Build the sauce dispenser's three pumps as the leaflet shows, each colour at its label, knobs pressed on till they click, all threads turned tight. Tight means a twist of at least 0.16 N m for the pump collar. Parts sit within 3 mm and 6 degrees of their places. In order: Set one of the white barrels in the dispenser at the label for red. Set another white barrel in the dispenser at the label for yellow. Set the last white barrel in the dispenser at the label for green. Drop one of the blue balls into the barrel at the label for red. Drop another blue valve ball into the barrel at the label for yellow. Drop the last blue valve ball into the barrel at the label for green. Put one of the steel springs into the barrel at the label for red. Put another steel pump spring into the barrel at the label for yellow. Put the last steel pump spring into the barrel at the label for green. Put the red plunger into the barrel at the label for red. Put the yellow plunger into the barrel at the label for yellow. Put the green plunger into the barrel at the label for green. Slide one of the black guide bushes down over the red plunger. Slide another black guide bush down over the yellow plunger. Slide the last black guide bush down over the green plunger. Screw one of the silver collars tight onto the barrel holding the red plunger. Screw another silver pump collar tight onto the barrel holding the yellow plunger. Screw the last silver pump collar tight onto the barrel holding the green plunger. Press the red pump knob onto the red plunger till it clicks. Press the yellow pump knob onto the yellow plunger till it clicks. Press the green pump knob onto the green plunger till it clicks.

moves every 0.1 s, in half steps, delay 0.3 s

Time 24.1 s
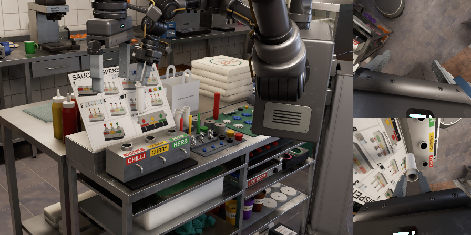C520 R469609635479596480569500428030e539530681 L471559459500600500470500404110e533488444

R460538438
R475524461
R485514478
R492506490
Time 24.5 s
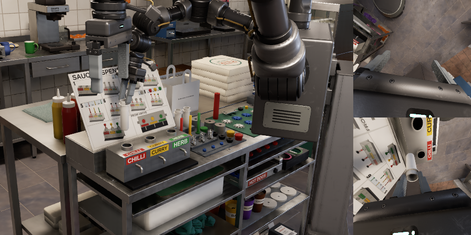C520 R457621616479596480569500428030e523538664 L471559459500600500471500404110e533487443

hold
hold
hold
hold
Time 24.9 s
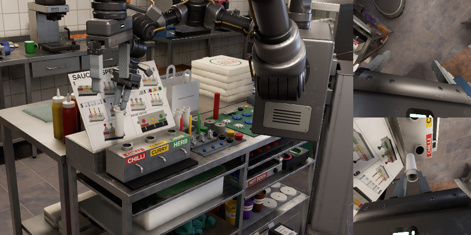C520 R454624612479596480569500428030e519541658 L471559459500600500470500404110e533487443

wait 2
R516502485
R532508471
R540518463
R535526468
R522530479
R509528490
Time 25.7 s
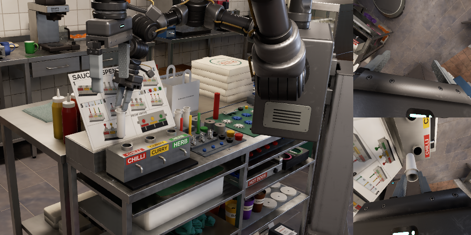C520 R457624609479596480569500428030e519541659 L471559459500600500470500404110e533487443

R502524499
R500518500e497504495
R500510500
hold
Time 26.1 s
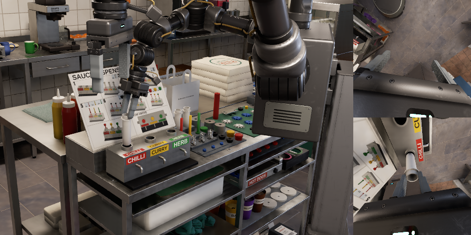C520 R461630604479596480569500428030e519545659 L471559459500600500470500404110e533487443

hold
hold
hold
R500520502
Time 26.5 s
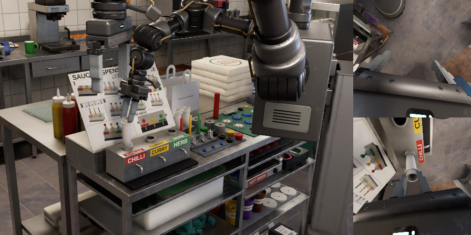C520 R461632604479596480569500428030e518545659 L471559459500600500470500404110e533487444

R500542500
R502568500
R500576500
R500578500
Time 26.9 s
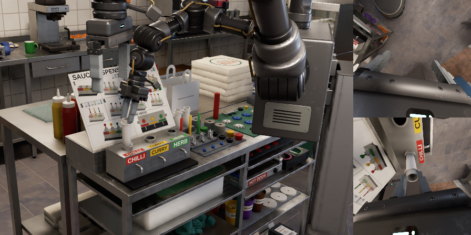C520 R461634605479596480569500428030e518546659 L471559459500600500470500404110e533487443

R500568500
R500550500
R502532500
R502514500
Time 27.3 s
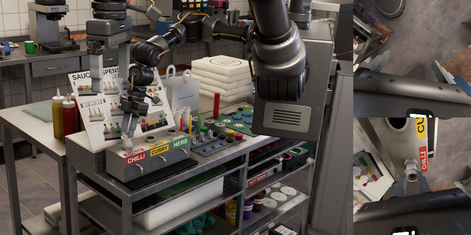C520 R461649604479596480569500428030e517556658 L471559459500600500470500404110e533487443

hold
hold
hold
R500500500500500500513
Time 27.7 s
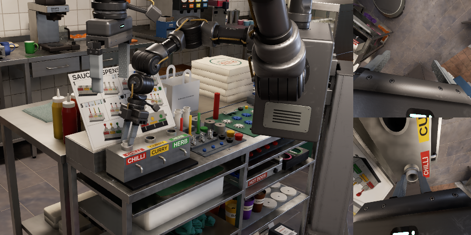C520 R461655604479596480569500428030e516561657 L471559459500600500470500404110e533487443

hold
hold
hold
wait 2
R501490502e500484500
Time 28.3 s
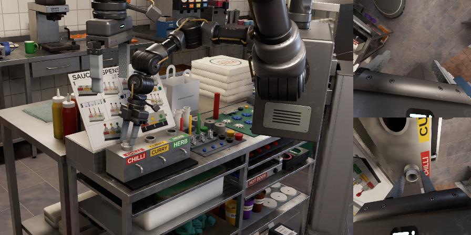C520 R461655604479596480569500428043e516561657 L471559459500600500470500404110e533487443

R503476503500498500500
R512464517502480499500
R530464538503452497500
R544472565505426497500
R554486580507410498500
